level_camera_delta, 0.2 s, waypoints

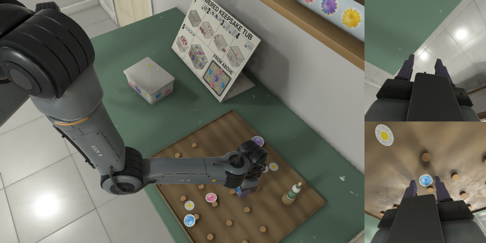R 184 895 385, 0 100 0, 19 0 -98, 48. L -470 768 882, 0 100 1, -43 1 -90, 56. Base. Camera 923, -1 81 59, 100 1 0

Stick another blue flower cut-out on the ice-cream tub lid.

R500512500500500500486 L500500500 B500500500
